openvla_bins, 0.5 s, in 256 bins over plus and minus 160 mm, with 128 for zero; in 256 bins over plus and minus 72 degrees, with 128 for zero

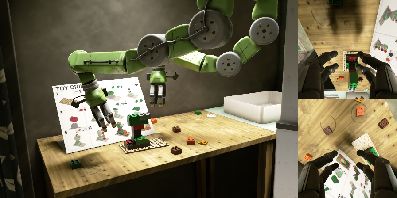R 42 19 1225, 0 98 19, -20 19 -96, 47, tips 18 -32 147, 18 32 146, -18 32 147, -18 -32 147. L -164 98 1044, 32 90 31, -40 -17 90, 49, tips 18 33 147, 18 -32 147, -18 -32 147, -18 32 147. Base. Camera 427, -4 -98 -20

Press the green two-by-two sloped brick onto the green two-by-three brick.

180 127 208 130 183 143 95 128 128 128 128 128 128 128 128 128 128 128 128 74 175 86 122 122 139 97 128 128 128 128 128 128 128 128 128 128 128 128 128 128 128
